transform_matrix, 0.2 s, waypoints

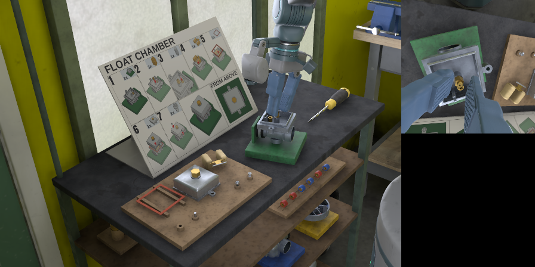R 511 -252 119, 7 22 -97, 33 92 23, 21. Base. Camera 19 759 745, 50 -69 -52, -83 -55 -7
matrix: -0.943 0.325 0.073 0.511 0.333 0.918 0.215 -0.252 0.003 0.227 -0.974 0.119; gripper: 0.021
base: 0.000 0.000 0.000

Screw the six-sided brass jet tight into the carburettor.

matrix: -0.959 0.277 0.061 0.511 0.283 0.934 0.219 -0.253 0.004 0.228 -0.974 0.116
